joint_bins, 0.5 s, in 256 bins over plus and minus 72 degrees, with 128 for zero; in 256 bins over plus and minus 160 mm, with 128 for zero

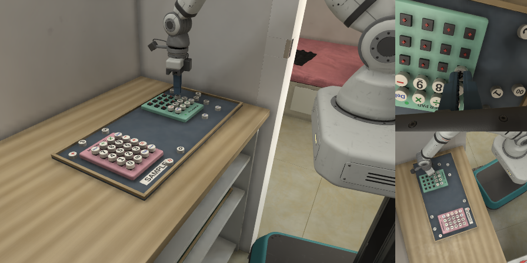R joints 18 50 95 1 36 158, 605 -164 61, -1 0 -100, 7 -100 0, 6. Torso joints 540. Base. Camera 278 765 482, 22 -83 -51, -96 -28 4

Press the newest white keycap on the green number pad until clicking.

128 134 126 128 125 128 18 128 128 128 128
